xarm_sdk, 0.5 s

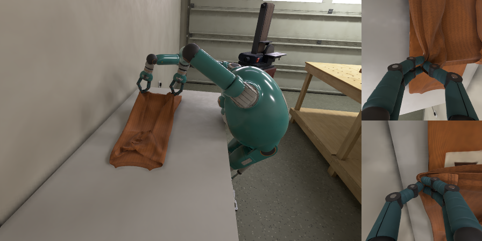R 719 -84 129, 35 0 -94, -94 1 -35, 0, tips 0 -4 144, 12 6 145, -12 8 146. L 477 -88 128, 25 1 -97, 97 0 25, 0, tips 0 11 144, 12 -2 146, -12 -2 146. Base. Camera 281 1166 622, 10 -87 -49, -99 -14 4
right.set_servo_cartesian([719.3, -84.4, 129.0, -159.3, 0.2, -90.6])
right.set_gripper_position(0)
right.move_thumb(0.0, -4.1, 144.4)
right.move_index(11.5, 6.3, 145.1)
right.move_middle(-11.5, 8.0, 146.4)
left.set_servo_cartesian([477.3, -87.8, 128.3, 165.5, -0.3, 90.0])
left.set_gripper_position(0)
left.move_thumb(0.0, 10.8, 144.4)
left.move_index(11.5, -2.0, 145.8)
left.move_middle(-11.5, -1.7, 146.4)
base.move(0.0, 0.0, 0.0)

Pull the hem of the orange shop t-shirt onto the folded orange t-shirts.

right.set_servo_cartesian([719.8, -84.7, 128.7, -159.3, 0.2, -90.6])
right.set_gripper_position(3)
right.move_thumb(0.0, 20.9, 127.7)
right.move_index(11.5, -11.6, 135.2)
right.move_middle(-11.5, -13.7, 134.9)
left.set_servo_cartesian([477.7, -88.1, 127.9, 165.6, -0.4, 90.0])
left.move_thumb(0.0, -14.2, 130.2)
left.move_index(11.5, 17.1, 134.6)
left.move_middle(-11.5, 20.1, 133.9)
base.move(0.9, -75.0, 0.1)
